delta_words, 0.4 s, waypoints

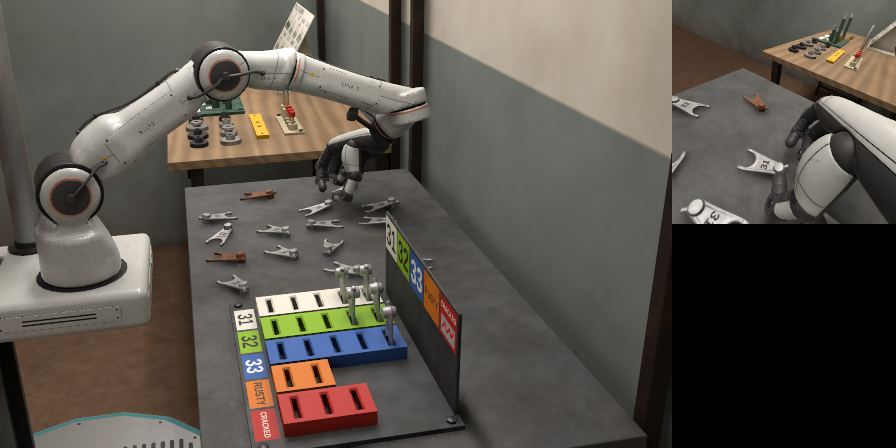R -33 635 1701, -37 91 -18, -46 -1 89, 29, tips 23 31 155, 23 102 157, 9 62 105, -14 57 94, -30 56 85. Base. Camera 665, -1 38 92, 100 2 0

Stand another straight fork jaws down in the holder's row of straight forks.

R near 2 tipaway 0 open 1t500499501i500500500m500500500r500501499l501500499 B500500500
